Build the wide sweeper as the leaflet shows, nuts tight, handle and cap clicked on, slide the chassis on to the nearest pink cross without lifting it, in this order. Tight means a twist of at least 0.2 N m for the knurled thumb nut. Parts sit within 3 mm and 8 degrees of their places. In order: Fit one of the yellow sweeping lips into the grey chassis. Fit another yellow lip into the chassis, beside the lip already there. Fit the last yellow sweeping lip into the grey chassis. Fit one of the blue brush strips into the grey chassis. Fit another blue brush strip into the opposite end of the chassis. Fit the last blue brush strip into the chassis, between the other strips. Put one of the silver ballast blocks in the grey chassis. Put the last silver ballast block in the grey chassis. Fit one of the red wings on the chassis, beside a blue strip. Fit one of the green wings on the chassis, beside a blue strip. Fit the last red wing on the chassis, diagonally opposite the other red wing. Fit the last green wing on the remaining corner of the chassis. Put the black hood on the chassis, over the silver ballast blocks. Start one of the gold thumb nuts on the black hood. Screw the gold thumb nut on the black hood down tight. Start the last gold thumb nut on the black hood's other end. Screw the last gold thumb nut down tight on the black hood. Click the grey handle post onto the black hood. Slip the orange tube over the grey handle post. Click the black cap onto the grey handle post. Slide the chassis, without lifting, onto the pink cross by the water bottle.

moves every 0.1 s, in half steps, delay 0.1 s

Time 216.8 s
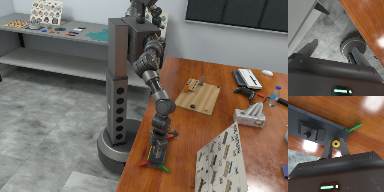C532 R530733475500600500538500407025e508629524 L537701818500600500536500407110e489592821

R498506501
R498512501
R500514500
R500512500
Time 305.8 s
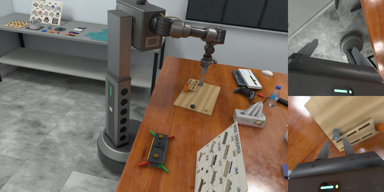C532 R638718697501600500431500428042e630621644 L506671825500600500555500416110e458562818

R499538498
R499540498
R499540498
R500538500
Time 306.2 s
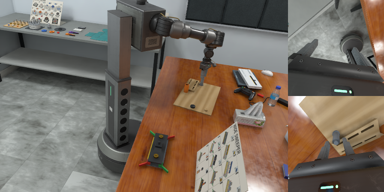C532 R638727696500600500431500428042e628627645 L506671825500600500555500416110e458562818

R500538500
R500538500
R500538500
R500538500
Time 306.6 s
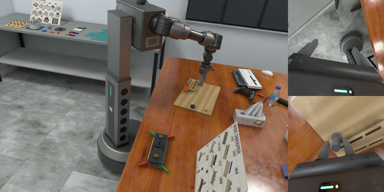C532 R638736696500600500431500428042e627633647 L506671825500600500555500416110e458562818

R500534500
R500528500
R500516500500500500500
hold
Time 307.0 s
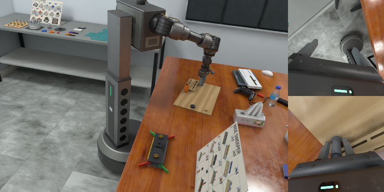C532 R638741697500600500431500428042e625636648 L506671825500600500555500416110e458562818

hold
R499500498500500500460
R499500498500500500460
R500500500500500500461
